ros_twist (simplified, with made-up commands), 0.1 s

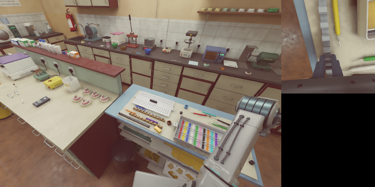R 504 -461 35, 0 0 -100, 37 93 0, 13. Base. Camera 8 165 724, 75 14 -64, 18 -98 0

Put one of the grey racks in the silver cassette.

twist: {linear: {x: -0.003, y: 0.017, z: 0.138}, angular: {x: 0.00, y: 0.00, z: 0.08}}
gripper: {position: 0.000}
cmd_vel: {linear: {x: 0.000, y: 0.000}, angular: {z: 0.00}}
